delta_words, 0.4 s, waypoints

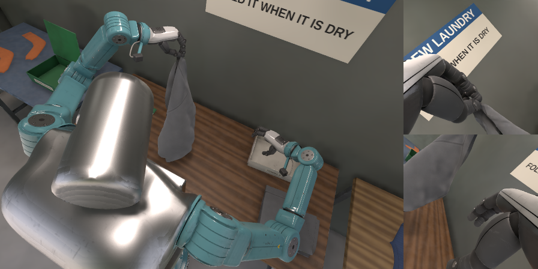R 315 745 493, -23 91 35, -51 -42 75, 69, tips 15 5 124, 21 89 125, 4 89 125. L -32 475 677, 45 86 23, -77 50 -40, 0, tips 13 -45 122, 21 -53 124, 3 -53 124. Base. Camera 1166, 8 81 57, 100 -10 0

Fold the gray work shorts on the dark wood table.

R right 0 open 1t500500500i500500500m500500500 L up 1t507470482i498521489m502510494
